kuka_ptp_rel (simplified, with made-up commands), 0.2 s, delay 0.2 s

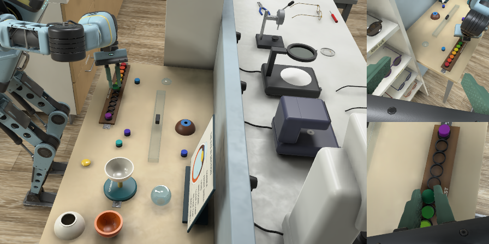R joints 136 35 -114 124 -99 101 156, 442 -240 919, 19 -51 -84, -94 -35 0, 19. L joints 106 47 -26 131 -85 88 7, 411 140 1201, 46 -67 -58, -89 -38 -27, 110. Torso joints 385. Base. Camera 636 -1373 1781, 4 74 -67, 100 1 7

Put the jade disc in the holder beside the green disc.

R: PTP_REL {A1 -1.53, A2 -0.46, A3 -0.72, A4 -0.16, A5 -1.50, A6 -0.64, A7 0.93}
R: GRIP(11.6)
